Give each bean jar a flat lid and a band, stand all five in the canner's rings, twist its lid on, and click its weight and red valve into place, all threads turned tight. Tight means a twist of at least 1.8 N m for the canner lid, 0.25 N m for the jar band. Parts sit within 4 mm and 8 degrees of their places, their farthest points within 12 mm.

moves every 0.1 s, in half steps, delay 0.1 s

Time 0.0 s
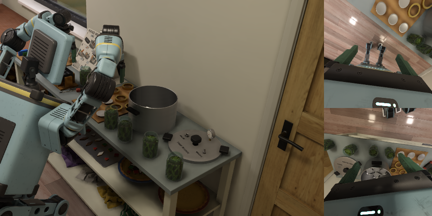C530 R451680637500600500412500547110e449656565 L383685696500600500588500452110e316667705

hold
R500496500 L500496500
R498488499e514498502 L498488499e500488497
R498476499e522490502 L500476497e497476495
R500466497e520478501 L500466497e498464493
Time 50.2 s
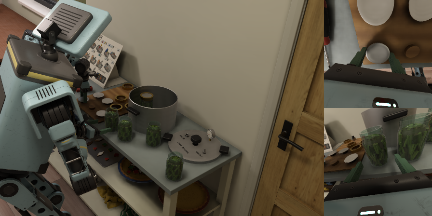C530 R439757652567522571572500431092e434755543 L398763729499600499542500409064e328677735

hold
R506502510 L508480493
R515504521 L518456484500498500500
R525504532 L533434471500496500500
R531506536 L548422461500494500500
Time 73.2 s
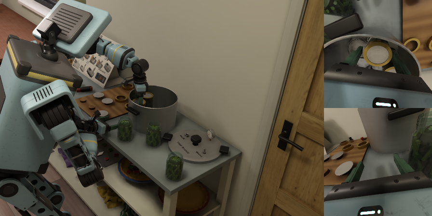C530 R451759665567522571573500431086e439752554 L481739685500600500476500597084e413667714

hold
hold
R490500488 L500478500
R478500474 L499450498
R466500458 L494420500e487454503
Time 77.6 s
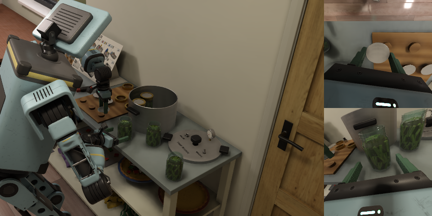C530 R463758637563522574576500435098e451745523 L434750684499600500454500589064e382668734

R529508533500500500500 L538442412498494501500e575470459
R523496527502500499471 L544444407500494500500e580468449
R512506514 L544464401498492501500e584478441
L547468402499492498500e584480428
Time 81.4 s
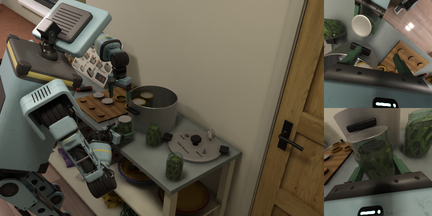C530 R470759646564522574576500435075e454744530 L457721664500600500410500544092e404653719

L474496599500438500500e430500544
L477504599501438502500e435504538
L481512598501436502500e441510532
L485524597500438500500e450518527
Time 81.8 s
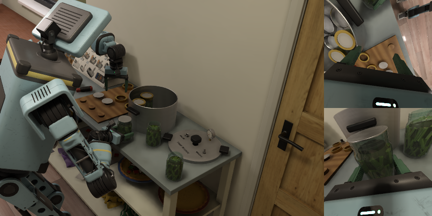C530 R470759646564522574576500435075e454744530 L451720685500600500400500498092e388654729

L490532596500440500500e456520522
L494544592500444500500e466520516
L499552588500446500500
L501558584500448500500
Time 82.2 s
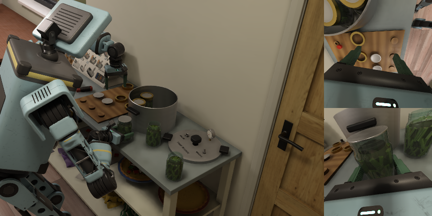C530 R470759646564522574576500435075e454744530 L448728705500600499411499454092e378658733

L504564581500448500500
L508564580500448500500
L510564579500450500500
L511562577502452499500
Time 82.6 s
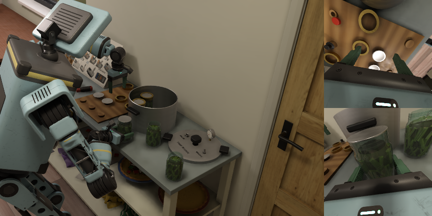C530 R470759646564522574576500435075e454744530 L449741723499600499436499423092e376665735

L513558573502454499500e520522496
L511546559500462500500
L510532542500472500500
L505518522502486499500
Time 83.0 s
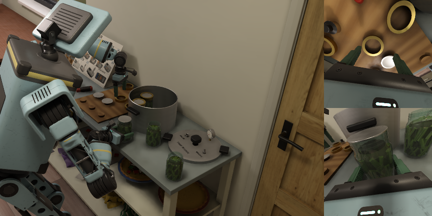C530 R470759646564522574576500435075e454744530 L451753739499600499465499406092e380670735

L502504506502496499500
hold
hold
L500520500
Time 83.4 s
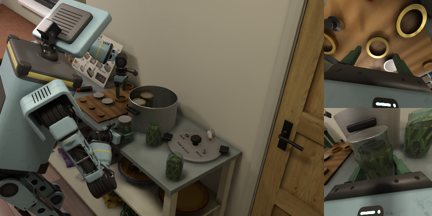C530 R470759646564522574576500435075e454744531 L452755741500600500471499404092e381672734

L501538502
L502546499
L502540499
L500526500
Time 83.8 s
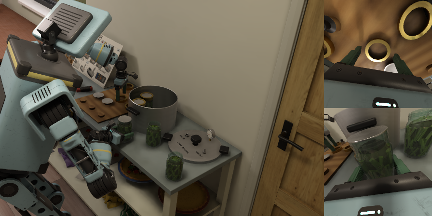C530 R470759646564522574576500435075e454744530 L452762741500600499471499404092e383675734

hold
hold
L500500500500500500472
hold
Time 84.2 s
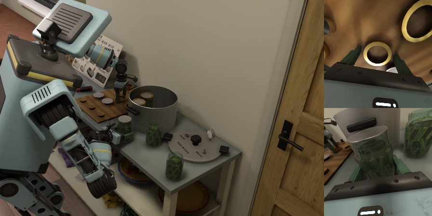C530 R470759646564522574576500435075e454744530 L452765741500600500471500404092e383677733

hold
hold
hold
hold
L500476500
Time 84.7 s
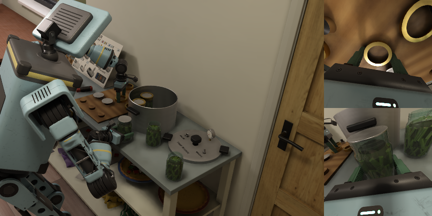C530 R470759646564522574576500435075e454744531 L452765741500600500471500404072e383677733

L499448496500498500500
L495418488500492500500e480456507
L492406478500486500500e481448506
L490400464500476500500
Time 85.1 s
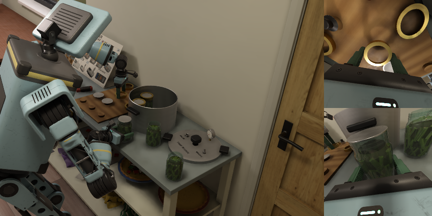C530 R470759646564522574576500435075e454744530 L452755740500600500473500404072e380672734

L488404449498466501500
L487414432498458501500
L486424420500450500500
L488438410500444500500e498460494
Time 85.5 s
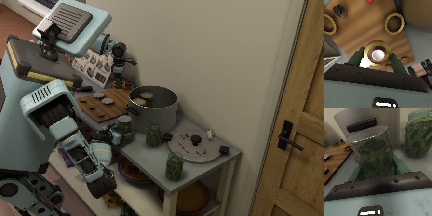C530 R470759646564522574576500435075e454744530 L450735730500600500497500400072e375662735

L492450404498440501500e510458487
L498460396498436501500
L503468392497434500500
L511472393499432498500
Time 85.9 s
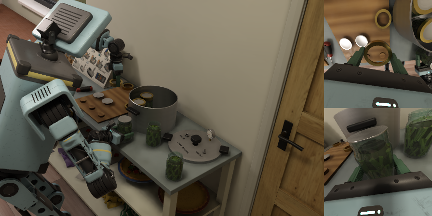C530 R470759646564522574576500435075e454744530 L448723709499600501540501408072e377654733

L515478392497430500500e554462467
L522484394497430500500
L528488394497432500500
L535494396499432498500
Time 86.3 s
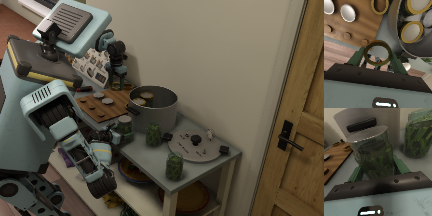C530 R470759646564522574576500435075e454745531 L451718686499600500580500439072e388646726

L539504398500430500500e577474436
L543518403498432501500e579482429
L545528411499438498500e572494433
L536536435499454498500e555504447
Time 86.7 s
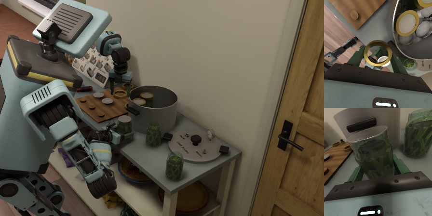C530 R470759646564522574576500435075e454745531 L459719664499600500599501486072e405641713

L524536461499470498500e537510466
L511522482499484498500e520514486
L503506495e504506499
L500500500
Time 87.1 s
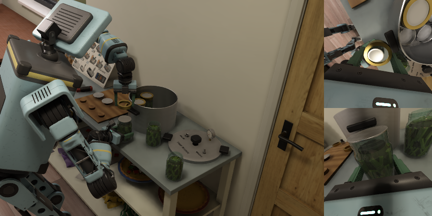C530 R470759646564522574576500435075e454745531 L465725654499600500599501511072e414643704

hold
L499502498
L501508486
L504516470
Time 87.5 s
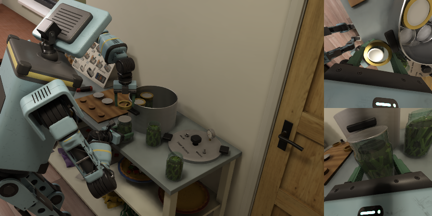C530 R470759646564522574576500435075e454744531 L465725654500600500599500511072e414643705

L506526458
L506534455
L504544468
L501550483e518520484
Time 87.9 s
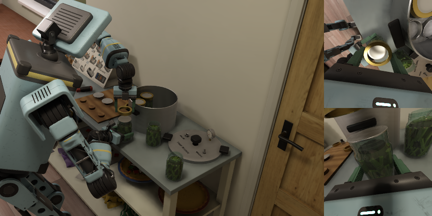C530 R470759646564522574576500435075e454744531 L466731646499600500599501511072e419646699

L499544493e515520490
L500530500500504500500e509514495
L500516500500522500500
L500510500500548500500
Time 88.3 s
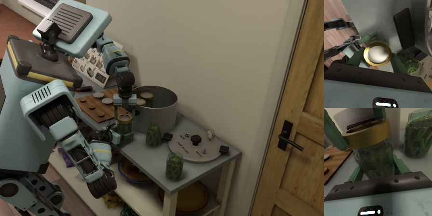C530 R470759646564522574576500435075e454745531 L466739644499600500599501510072e422650697

L498510501500578500500
L497510500500600500500e501520510
L497510500500610500500e501518507
L497510500500614500500e501518507
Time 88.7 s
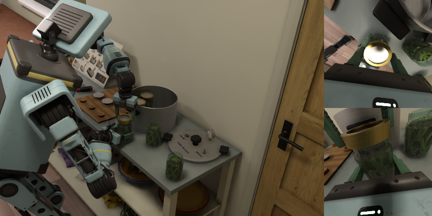C530 R470759646564522574576500435075e454745531 L466739644499600500591500459072e422653698

L496510501500614500500e502522506
L496510501500614500500e501520507
L496510501500614500500
L497510503501614502500
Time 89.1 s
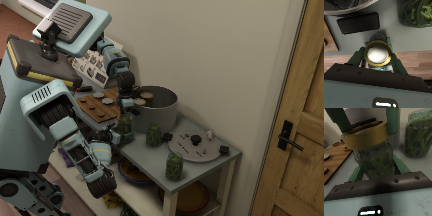C530 R470759646564522574576499435075e454744531 L467739643500600500531500405072e422656700

L495510504501614502500e499520508
L495508504501614502500e500514506
L494508505503614500500e500514506
L495508507503612500500e500514506
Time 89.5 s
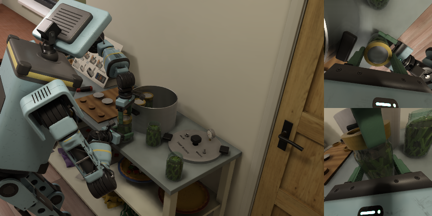C530 R470759646564522574576500435075e454744531 L467739643500600499450499413072e422659701

L497508505503612500500e498514507
L497508505503614500500e500512503
L498508507503614500500e500512503
L498508507503614500500e501512502
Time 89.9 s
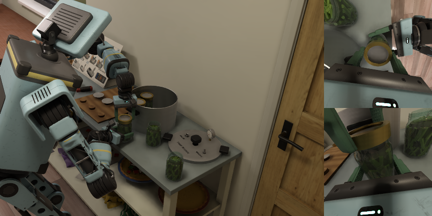C530 R470759646564522574576500435075e454744531 L466740643500600499402500479072e422662702

L498506507503612500500e501512502
L500506506503612500500
L500506506502614499500e500510503
L500506506502614499500
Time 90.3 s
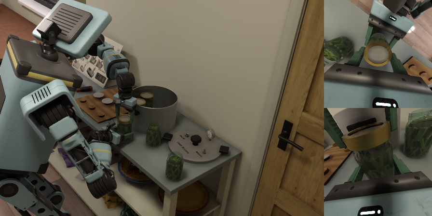C530 R470759646564522574576500435075e454744531 L466740643499600499418500558072e422664703

L500506506503614497500e498508504
L500506506502612499500
L500506506502612499500e498506504
L501506504502610499500
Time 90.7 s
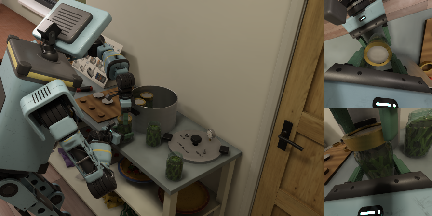C530 R470759646564522574576500435075e454744531 L466740643499600500488500599072e422666703

L501506504502590499500
L501506504500566500510e498502501
L501506504500536500500
hold
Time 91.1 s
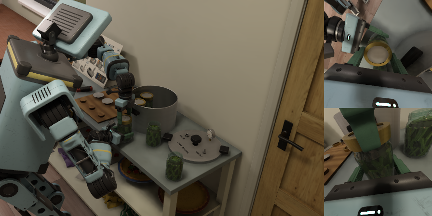C530 R470759646564522574576500435075e454745531 L466740643499600499552501586073e422667703

L500500500502502499500
L500498500502496499500
L500498500500472500500
L500500500500444500500
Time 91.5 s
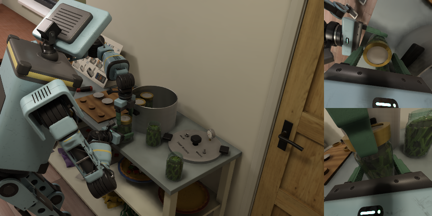C530 R470759646564522574576500435075e454744531 L466741644500600500555500583082e422667703

L500500500500420500500
L500500500500406500500e498492501
L500500500498402501500
L500500500500400500500e502492496
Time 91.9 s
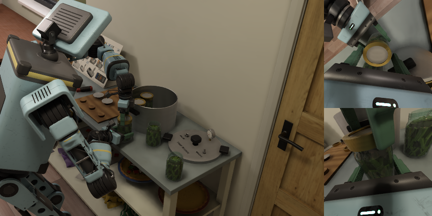C530 R470759646564522574576500435075e454744530 L466741644499600500504500600082e422666703

L500500500500400500500
L500500500500400500500e500488497
L498502501500400500500
L500500500500402500500
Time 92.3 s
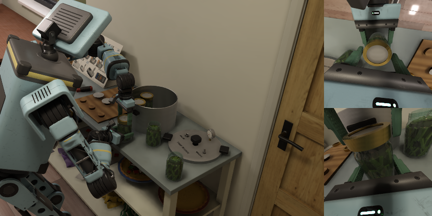C530 R470759646564522574576500435075e454744530 L466741644499600500435500576082e422665703

L499500498500402500500e498494501
L500500500500400500500
L500500500500400500500e500490497
L500500500500402500500
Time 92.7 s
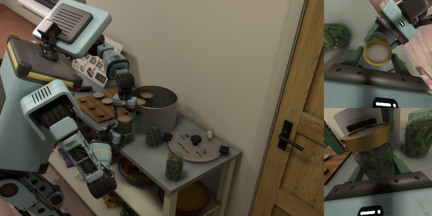C530 R470759646564522574576500435075e454745531 L466741644499600500401499513082e422664702

L500500500500416500500
L500500500499436498500e500492497
L500500500499464498500
hold
